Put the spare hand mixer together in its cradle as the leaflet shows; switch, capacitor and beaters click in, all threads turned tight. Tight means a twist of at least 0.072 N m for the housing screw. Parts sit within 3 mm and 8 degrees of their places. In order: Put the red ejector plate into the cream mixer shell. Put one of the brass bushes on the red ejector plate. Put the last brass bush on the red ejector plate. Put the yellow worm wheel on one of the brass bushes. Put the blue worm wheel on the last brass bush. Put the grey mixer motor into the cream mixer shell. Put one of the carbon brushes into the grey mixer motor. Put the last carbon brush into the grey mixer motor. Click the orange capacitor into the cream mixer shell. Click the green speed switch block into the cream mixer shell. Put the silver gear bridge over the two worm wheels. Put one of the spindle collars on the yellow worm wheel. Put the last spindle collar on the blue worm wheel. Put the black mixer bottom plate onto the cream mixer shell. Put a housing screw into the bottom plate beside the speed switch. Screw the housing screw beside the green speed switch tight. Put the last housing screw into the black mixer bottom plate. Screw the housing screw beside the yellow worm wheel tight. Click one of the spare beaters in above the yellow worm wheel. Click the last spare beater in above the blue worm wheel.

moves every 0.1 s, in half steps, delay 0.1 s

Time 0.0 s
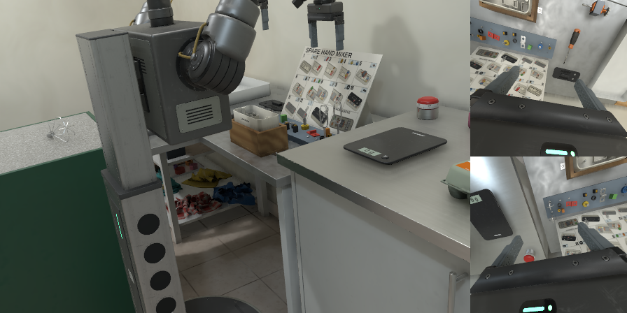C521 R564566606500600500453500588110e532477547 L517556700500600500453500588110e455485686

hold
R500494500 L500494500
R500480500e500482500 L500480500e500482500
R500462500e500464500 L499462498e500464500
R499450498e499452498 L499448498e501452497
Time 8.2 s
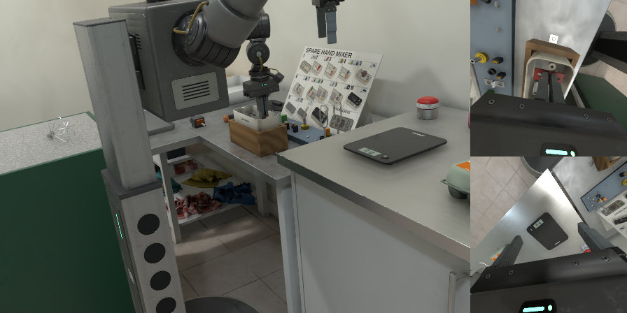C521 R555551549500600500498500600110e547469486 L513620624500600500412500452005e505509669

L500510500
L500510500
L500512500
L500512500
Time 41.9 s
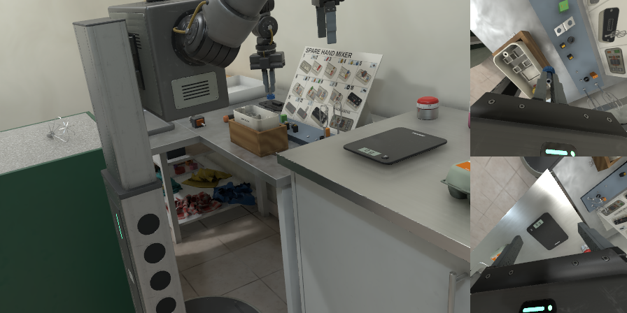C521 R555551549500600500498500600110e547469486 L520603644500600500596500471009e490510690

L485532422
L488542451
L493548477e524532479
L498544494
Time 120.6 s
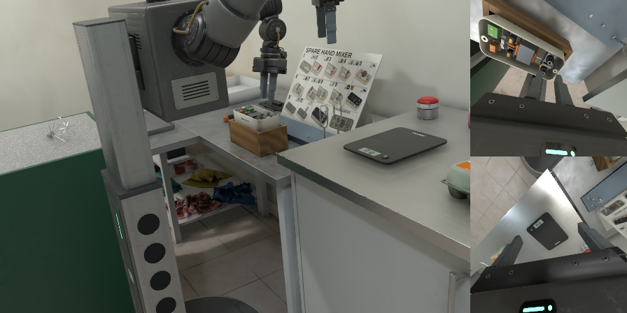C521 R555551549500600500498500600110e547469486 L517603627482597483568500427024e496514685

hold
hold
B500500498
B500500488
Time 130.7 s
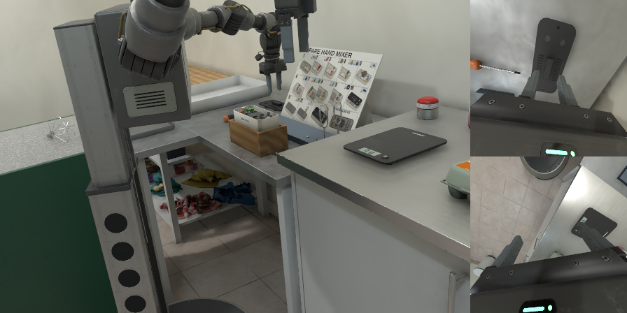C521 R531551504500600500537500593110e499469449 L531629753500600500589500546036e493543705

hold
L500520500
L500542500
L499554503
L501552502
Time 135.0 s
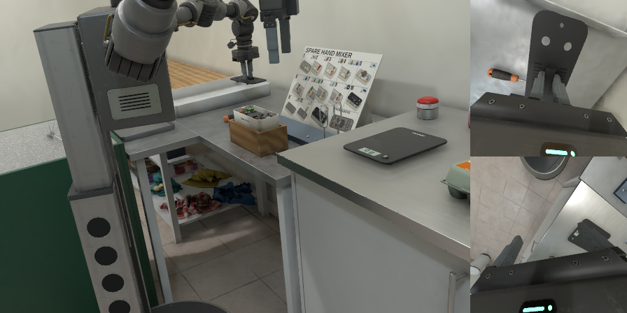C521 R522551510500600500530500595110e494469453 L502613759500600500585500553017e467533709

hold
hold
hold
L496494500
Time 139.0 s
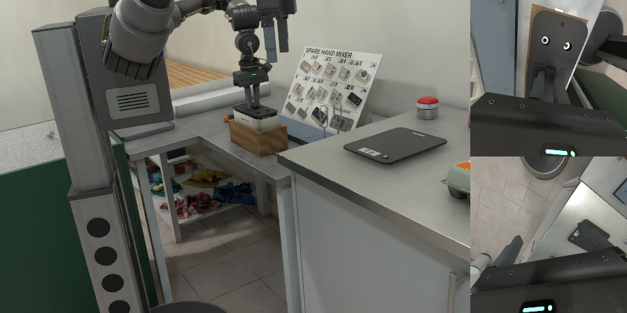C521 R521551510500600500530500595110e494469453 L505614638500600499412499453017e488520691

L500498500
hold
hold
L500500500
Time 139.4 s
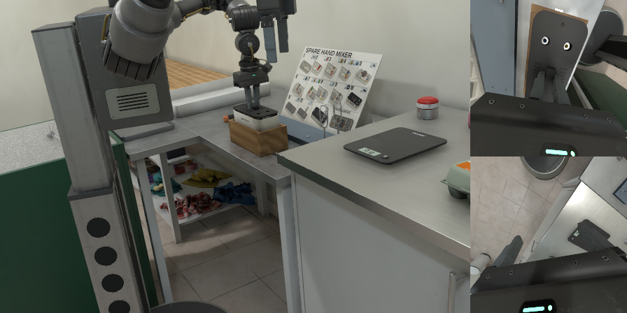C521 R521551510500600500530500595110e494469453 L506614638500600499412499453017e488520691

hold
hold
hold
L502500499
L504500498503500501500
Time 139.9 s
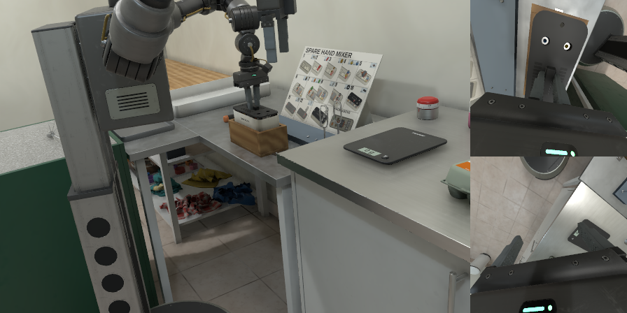C521 R521551510500600500530500595110e494469453 L506614638500600499412499453017e488520691

L499500498
L496500502
L497500503
L500500504
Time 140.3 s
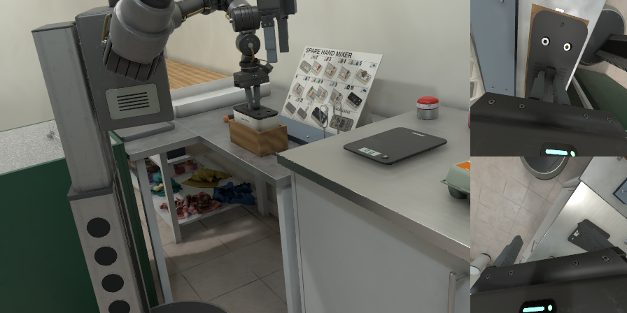C521 R521551510500600500530500595110e494469453 L506614638500600500412500453017e489520690

L503500503
hold
L503500497
L500500496
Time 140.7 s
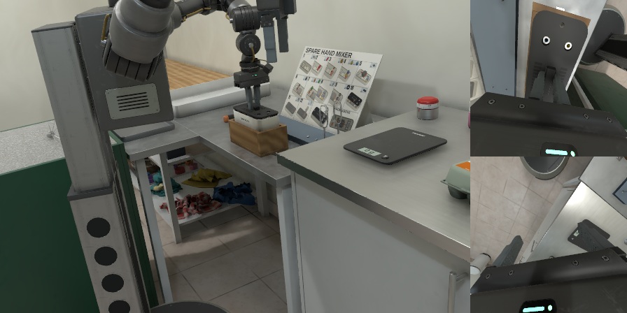C521 R521551510500600500530500595110e494469453 L506614638499600500412499453017e489520690

hold
L498500501
L498504501
L498508501
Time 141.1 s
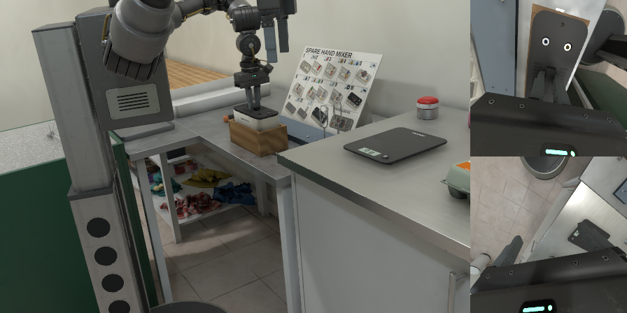C521 R521551510500600500530500595110e494469453 L506614638499600500412500453017e489520690

L500510500
L500508500
hold
hold
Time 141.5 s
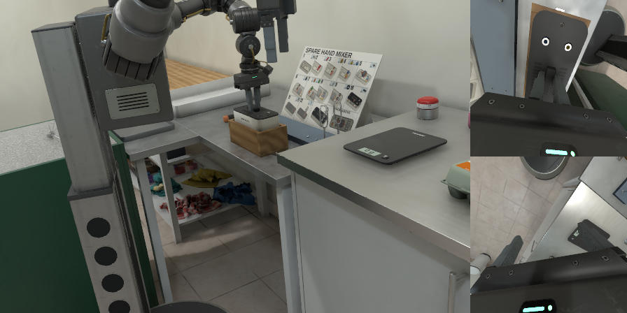C521 R521551510500600500530500595110e494469453 L506615638500600499412500453017e489521691

hold
L500500500500500500500
hold
hold
L500500500
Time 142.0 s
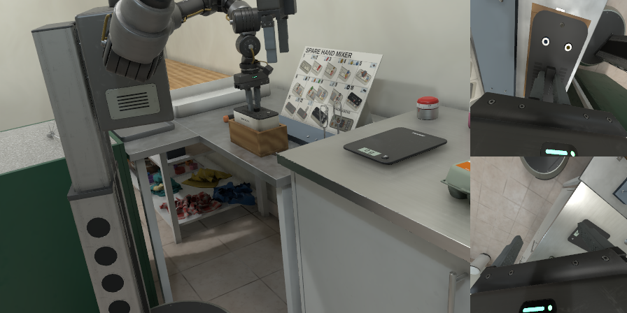C521 R521551510500600500530500595110e494469453 L506615638500600500412500453017e489521691

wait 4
L500500500500500500510
L500500500500500500504
hold
hold
L500492500
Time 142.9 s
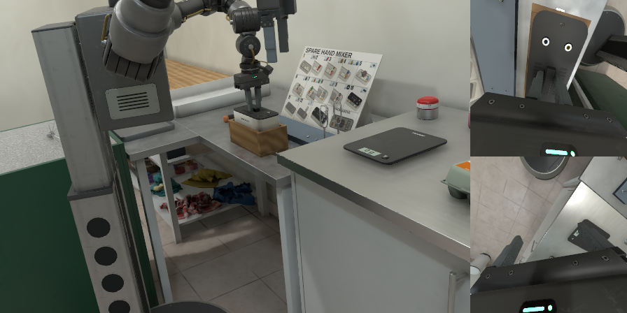C521 R521551510500600500530500595110e494469453 L506616638500600500412500453021e489521691

L498466501
L504446500500494500500
L524456495500472500500
L549482488500448500497
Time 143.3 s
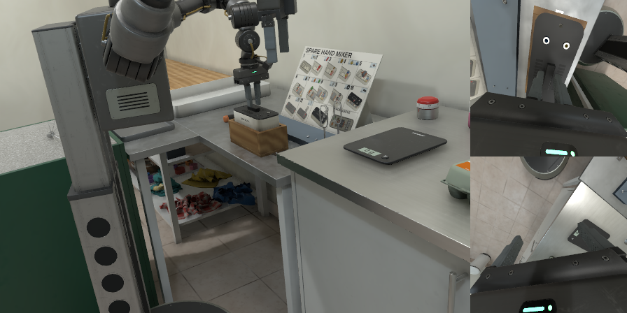C521 R521551510500600500530500595110e494469453 L506610638500600499413500452021e488517691

L572506486501428502500
L582520484500416500500e540514460
L586530482500412500500
L586538482502410499500
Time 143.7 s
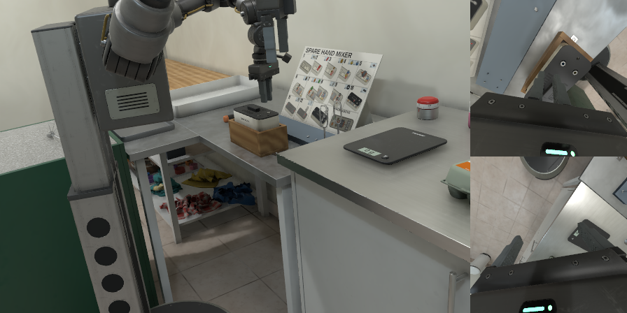C521 R521551510500600500530500595110e494469453 L519609635499600500444499417018e493517685

L584548483502410499500
L586556482501410497500
L586564482501410497500
L580570484501416497500
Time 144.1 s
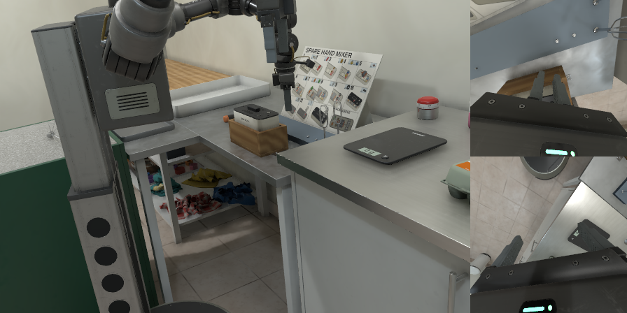C521 R521551510500600500530500595110e494469453 L536618632499600500504500400018e502526676

L556570490499440498500
L530560494499468498500
L510534498501488497500
L502514499
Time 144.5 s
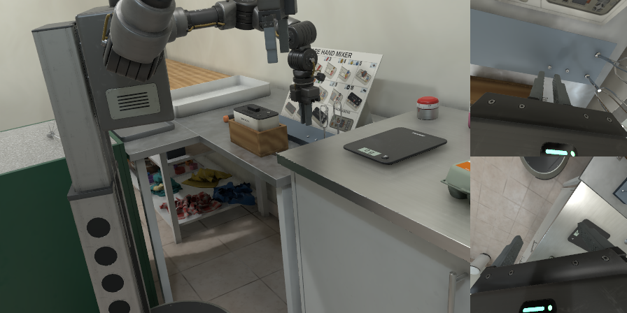C521 R522551510500600500530500595110e494469453 L549632629499600499546500411018e508538667

hold
L500500500500500500500
hold
hold
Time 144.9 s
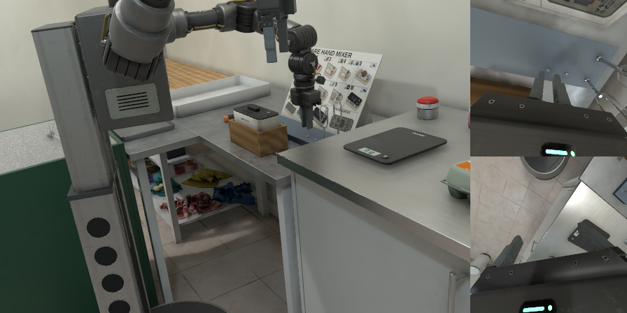C521 R521551510500600500530500595110e494469453 L549633629500600500547500412018e508539666

L498512501
L498528501e504512494
L498540501
L503540501
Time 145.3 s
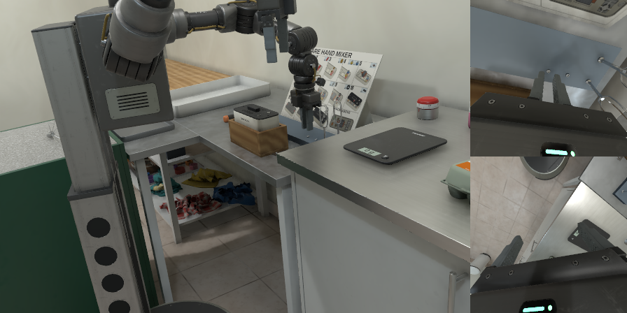C521 R521551510500600500530500595110e494469453 L549636629500600500548500412018e508540666

L500530500
L500514500
hold
L500498500500500500482
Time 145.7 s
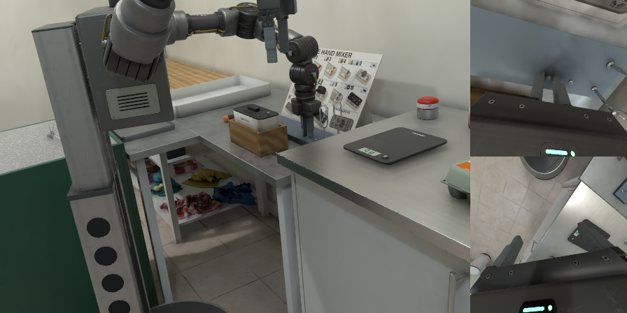C521 R521551510500600500530500595110e494469453 L549642629500600500548500412018e509544665

hold
L500500500
hold
hold
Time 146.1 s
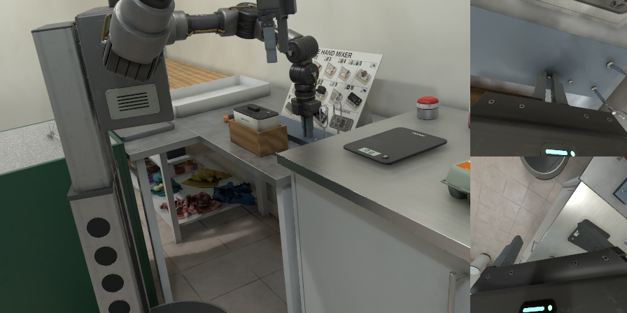C521 R521551510500600500530500595110e494469453 L549642629500600500548500412008e509544665

hold
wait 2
L500468500
L496436502500498500500
L480418510500482500500
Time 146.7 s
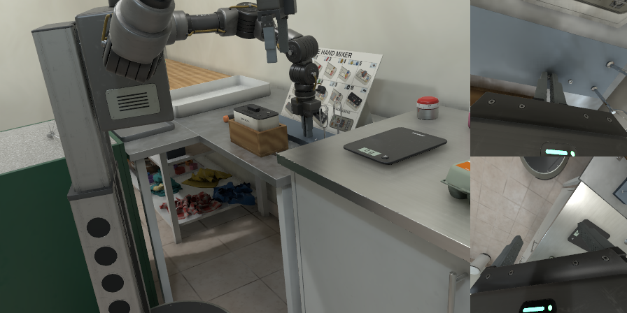C521 R521551510500600500530500595110e494469453 L549640629500600500547500412008e508543665

L459422521501462502500e476442547
L441426531501446502500e465436558
L430430535498438501500e455428559
L423432538498430501500e448432563
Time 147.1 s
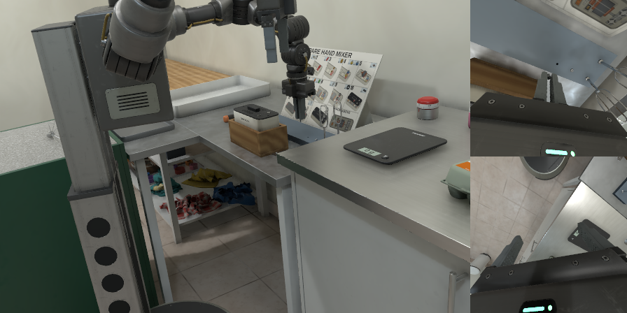C521 R521551510500600500530500595110e494469453 L542624633500600500566500425008e504531673

L419434540499426503500e444434558
L416442543501422502500e440448559
L411456545501418502500e434468562
L407474547499414503500e430476561
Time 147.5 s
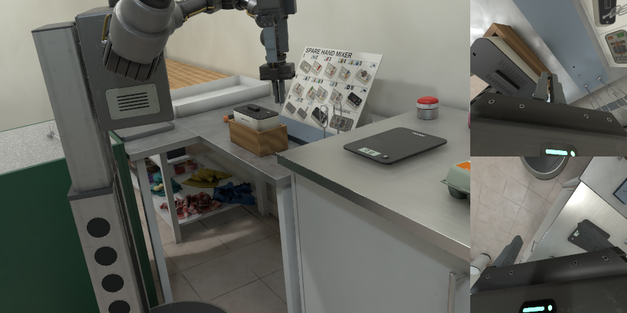C521 R521551510500600500530500595110e494469453 L526611641501600500594499467008e492518686

L405490548499412503500e430480557
L405504548499412503500e430492555
L409512546501416502500
L428520536501434502500
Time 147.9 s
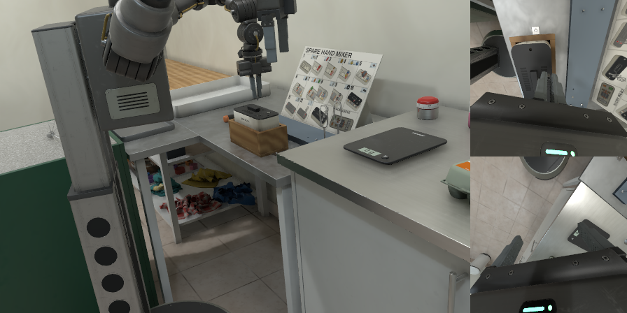C521 R521551510500600500530500595110e494469453 L507608651501600500596500527008e478514698

L453524523500456500500
L477518512501478502500
L493508503
L501500497500500500500
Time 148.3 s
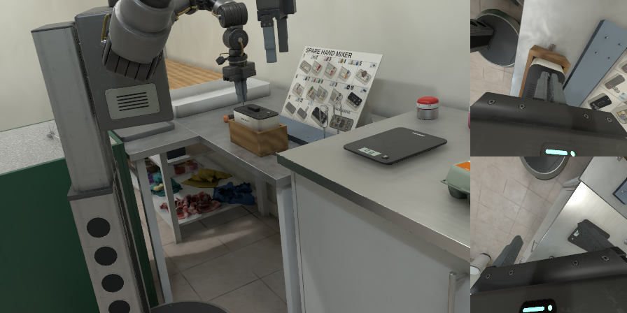C521 R521551510500600500530500595110e494469453 L496612656500600500581500559008e470518705

L501500497
hold
hold
L502502499
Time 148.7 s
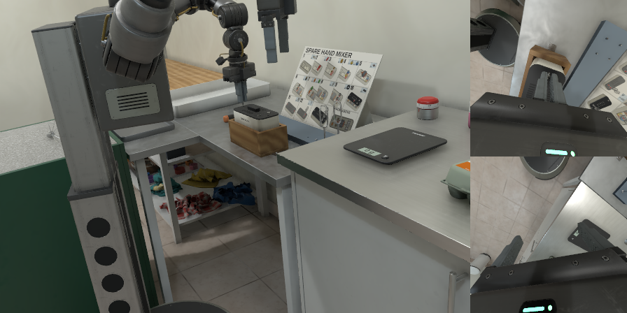C521 R521551510500600500530500595110e494469453 L496612656500600500581500559007e470519705

L503506497
L503508497
L500510500
L498512501
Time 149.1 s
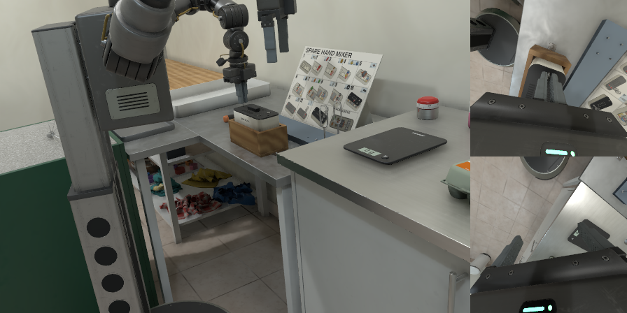C521 R521551510500600500530500595110e494469453 L497613656500600500581500559007e471519704

L498512501
L500512500
L502508499
L500500500
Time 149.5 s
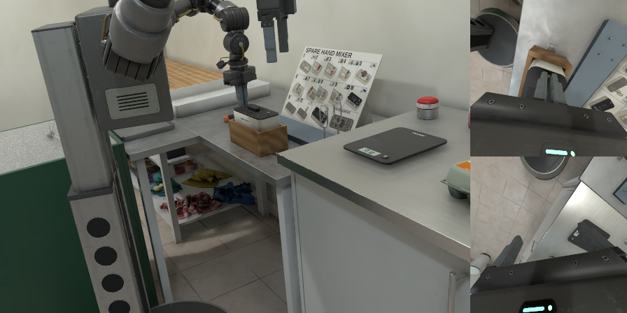C521 R521551510500600500530500595110e494469453 L496615656500600500581500559008e471521705

hold
hold
hold
hold
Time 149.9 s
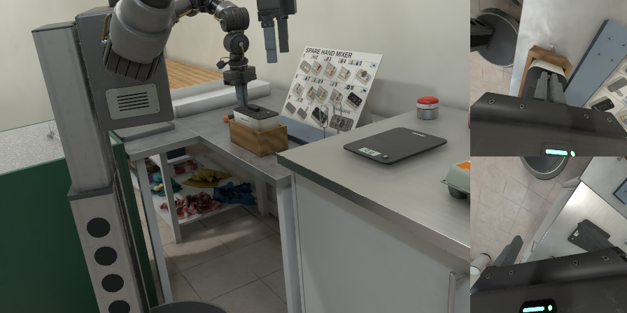C521 R521551510500600500530500595110e494469453 L496615656500600500581500559008e471521705

hold
L502500499500548500500
L502500499500596500500
L502500499500618500500e502500499
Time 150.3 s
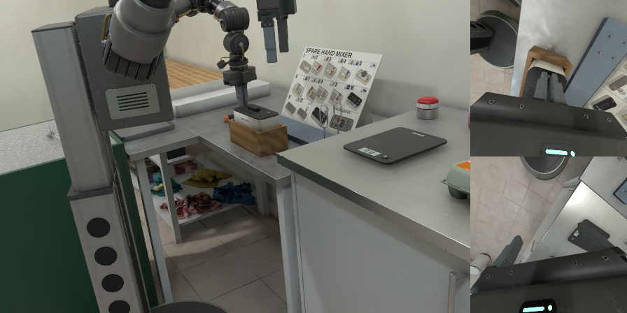C521 R521551510500600500530500595110e494469453 L496615656500600500587500549008e471521705

L502500499499620498500
L502500499499620498500
L502500499500622500500e499498503
L502500499500622500500
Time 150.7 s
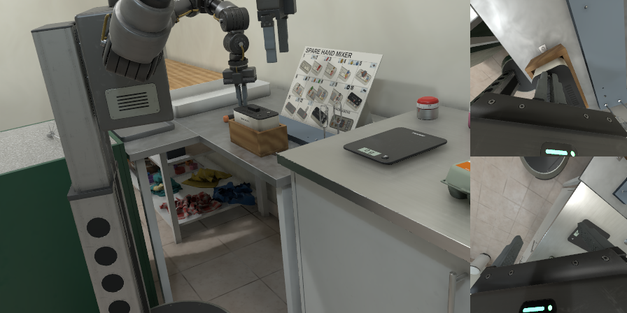C521 R521551510500600500530500595110e494469453 L496615656500600500595500468008e471522705

L502500499499620498500
L502500499499620498500e499500498
L502500499500620500500
L502500499500622500500
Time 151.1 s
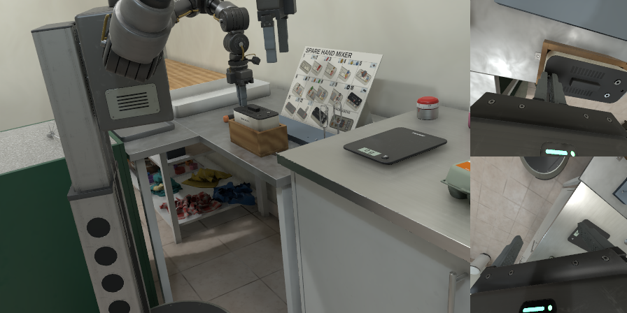C521 R521551510500600500530500595110e494469453 L496615656500600500538500407008e471522705

L502500499499620498500
L502500499499620498500e498498501
L502500499499620498500
L502500499500620500500
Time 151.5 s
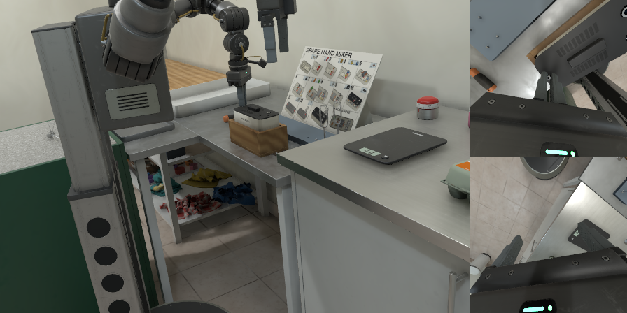C521 R521551510500600500530500595110e494469453 L496615656500600500454500411008e471522705

L502500499500620500500
L502500499500620500500e500498500
L501500497499620498500
L501500497500622500500
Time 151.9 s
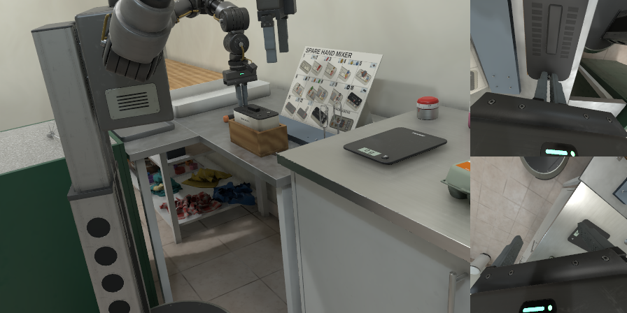C521 R521551510500600500530500595110e494469453 L496615656500600500403500476007e471522705

L502500499500622500500e499500503
L502500499500620500500
L502500499500612500510
L500500500500572500508
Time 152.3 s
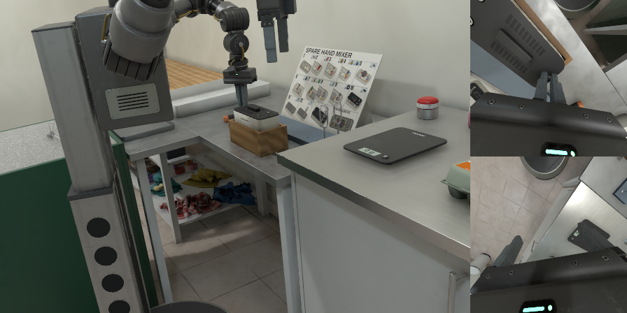C521 R521551510500600500530500595110e494469453 L496615656500600500418500558008e471522705

L500500500500530500500
L500500500500506500500
L500500500500492500500
L497500499500450500500e500494500
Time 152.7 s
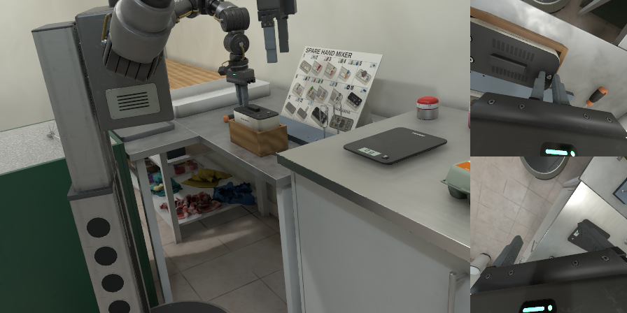C521 R521551510500600500530500595110e494469453 L497615656500600500441500581016e471523705

L498500501500406500500
L500500500500384500500
L500500500500380500500e500496500
L500500500500376500500
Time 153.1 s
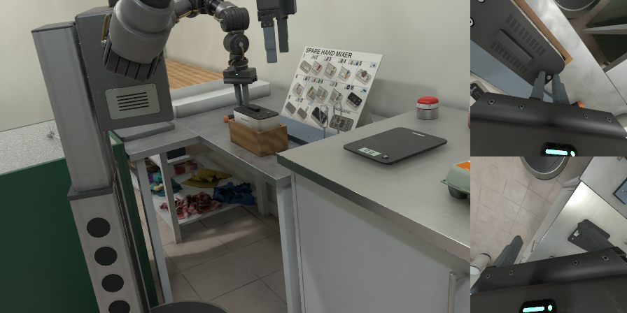C521 R521551510500600500530500595110e494469453 L497615656500600500408500540016e471523705

L500500500500378500500
L500500500500376500500e500498500
L500500500500378500500
L500498500499378498500
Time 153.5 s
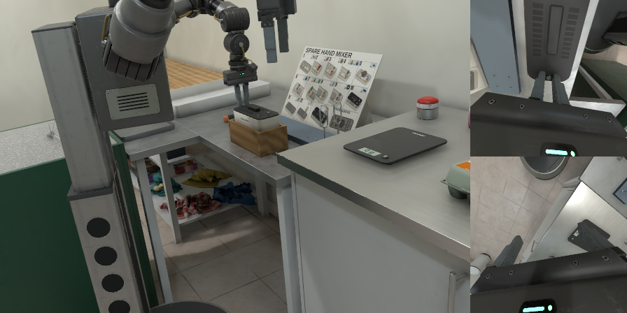C521 R521551510500600500530500595110e494469453 L496615656500600500411500455016e471522705

L499500498499378498500e498498501
L499500498500378500500
L500500500500380500500
L500500500500378500500e499498503
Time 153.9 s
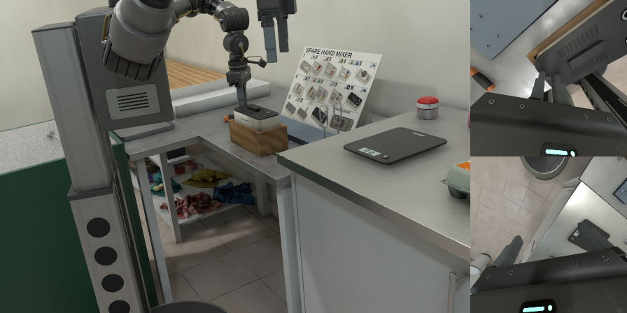C521 R521551510500600500530500595110e494469453 L496615656500600500476500403016e471522705

L500500500500378500500
L500498500500378500500
L500500500500378500500e502496499
L500500500498376501500
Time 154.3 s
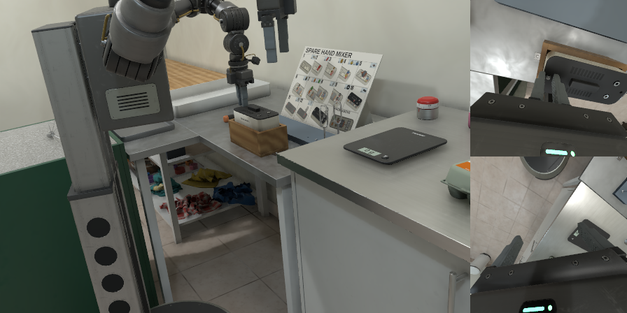C521 R521551510500600500530500595110e494469453 L496615656500600500558500418016e471522705

L500500500498378501500
L498500501500378500500e500498500
L500500500500380500500
L500500500500378500500
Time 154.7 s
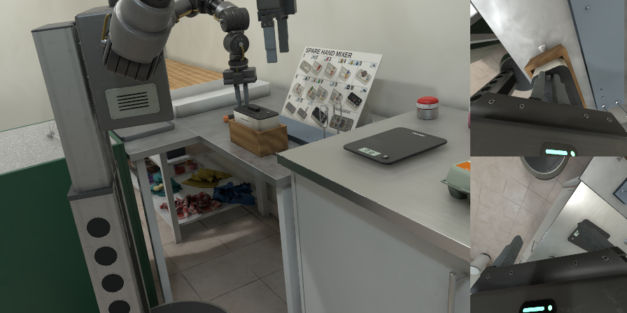C521 R521551510500600500530500595110e494469453 L496615656500600500600500492016e471522705

L500500500500378500500e503496497
L500498500500378500500
L500498500498378501500
L499500498498378501500
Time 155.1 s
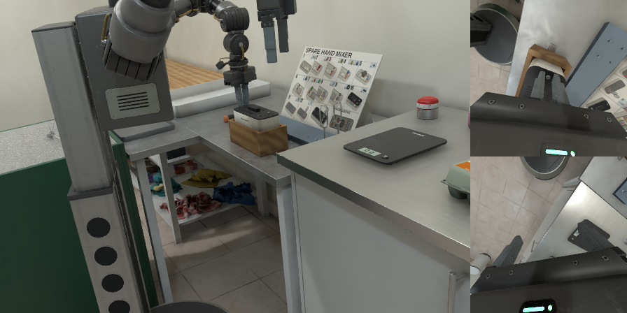C521 R521551510500600500530500595110e494469453 L497615656501600500571499570016e471521704

L498502501500384500485e503496497
L500500500500426500500
L500498500500470500500
hold
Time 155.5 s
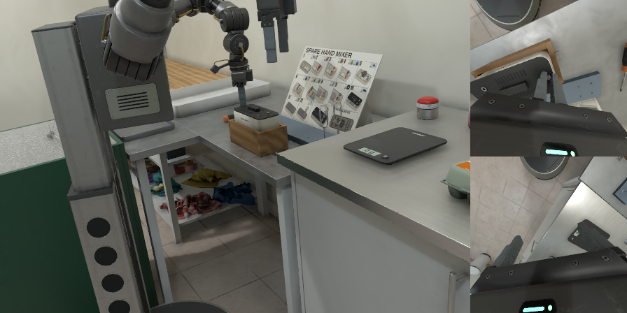C521 R521551510500600500530500595110e494469453 L496615656500600500505500600008e471521704

L500498500500508500500
L500498500500548500500
L500498500500592500500
L500498500500616500500e498498501
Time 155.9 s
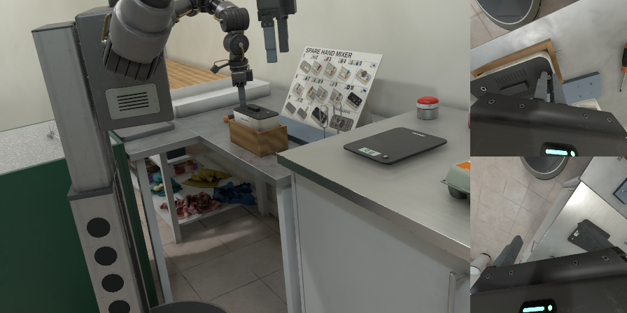C521 R521551510500600500530500595110e494469453 L496615656500600500515500599008e471521705

L500498500500622500500
L500498500500624500500
L500498500500624500500
L500498500500624500500e500496500
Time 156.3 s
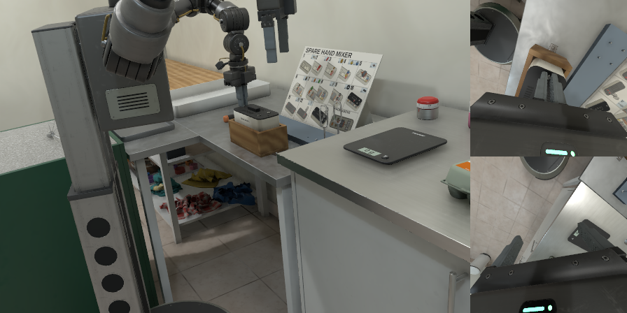C521 R521551510500600500530500595110e494469453 L496615656500600500583500555008e471522705

L500498500500622500500
L500498500502620499500
L500498500502622499500e502498499
L500498500500624500500
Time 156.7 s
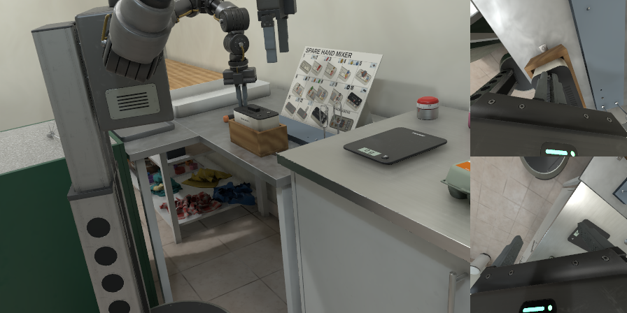C521 R521551510500600500530500595110e494469453 L496615656500600500596500472008e471522705

L502498499500624500500
L502498499500622500500e499498503
L502498499500624500500
L502498499499622498500
